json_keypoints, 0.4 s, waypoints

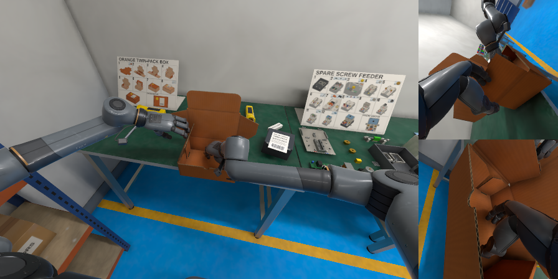R 568 52 820, 22 -12 -97, 61 79 5, 70, tips 15 2 123, 27 87 125, 6 89 124, -16 90 121. L 566 212 948, 44 -27 -86, -2 95 -31, 56, tips 17 -10 124, 27 -82 125, 6 -84 125, -16 -84 121. Base. Head 9 43. Camera 130 13 1355, 72 12 -68, 16 -99 0
{"right": {"points": [541.3, 65.7, 936.0, 540.9, 16.4, 817.7, 595.6, 87.3, 822.0], "thumb": [14.6, 2.2, 122.9], "index": [27.3, 87.4, 124.9], "middle": [5.6, 89.4, 124.4], "ring": [-16.5, 90.0, 121.2]}, "left": {"points": [513.5, 244.4, 1050.6, 565.8, 248.2, 936.1, 567.1, 175.5, 959.8], "thumb": [17.2, -10.0, 123.7], "index": [26.8, -82.0, 124.6], "middle": [5.6, -83.9, 124.7], "ring": [-15.9, -83.6, 121.0]}, "base": [0.0, 0.0, 0.000], "head": [0.159, 0.750]}

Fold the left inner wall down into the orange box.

{"right": {"points": [542.2, 65.1, 925.5, 541.0, 15.1, 807.8, 594.8, 84.9, 810.6], "thumb": [16.6, 4.3, 123.4], "index": [27.2, 89.3, 125.0], "middle": [5.6, 89.2, 124.4], "ring": [-16.5, 90.3, 121.2]}, "left": {"points": [519.5, 216.0, 1015.4, 572.8, 215.1, 900.6, 573.6, 140.1, 929.8], "thumb": [17.2, -8.1, 123.9], "index": [26.6, -85.6, 124.5], "middle": [5.6, -84.8, 124.7], "ring": [-15.9, -85.6, 121.0]}, "base": [0.1, 0.0, 0.000], "head": [0.162, 0.749]}
